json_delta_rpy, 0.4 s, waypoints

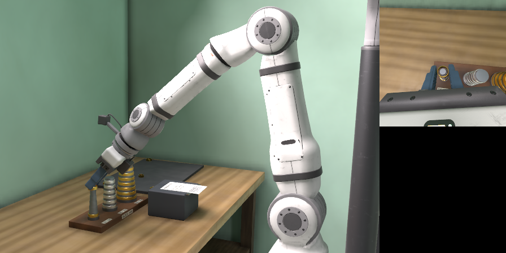R 580 16 117, 64 11 -76, 17 -99 0, 24. Base. Camera -77 1003 465, 36 -92 -17, -93 -37 2

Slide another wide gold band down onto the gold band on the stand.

{"arm": {"position": {"x": 0.4, "y": 0.1, "z": -39.6}, "rotation": {"roll": -0.1, "pitch": -0.4, "yaw": 0.0}, "grip": 0.15}, "base": {"forward": 0.6, "left": 0.0, "turn_left": 0.0}}
